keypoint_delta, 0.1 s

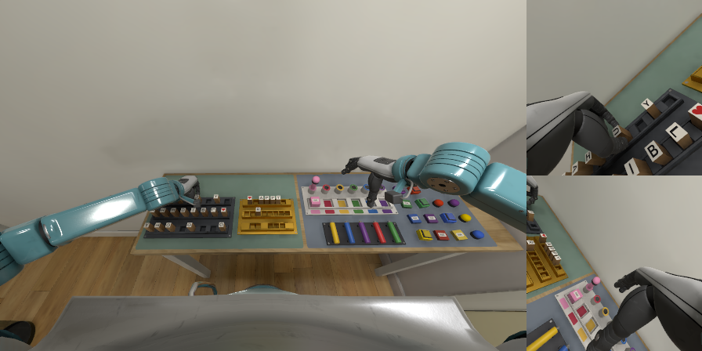R 272 422 283, 1 100 0, -29 0 96, 96, tips 15 -12 123, 21 106 124, 4 106 125. L -249 571 333, 0 100 0, 1 0 -100, 10, tips 15 -29 124, 15 -65 125, 6 -43 74. Base. Head 0 53. Camera 624, 0 80 61, 100 0 0

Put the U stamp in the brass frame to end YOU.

R500500500 L500500500500500506500500494t500495500i500504500m500500500
